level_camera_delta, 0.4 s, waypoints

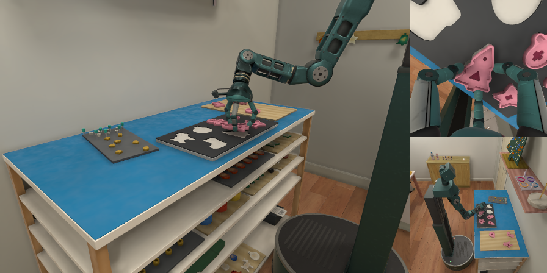R 126 284 909, 0 100 0, 38 0 92, 64, tips 0 -41 152, 35 20 152, -35 20 152. Base. Camera 1115, 0 34 94, 100 1 0

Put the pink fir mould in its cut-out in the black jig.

R502507500500501500485t500506498i494497499m505497499 B500500499
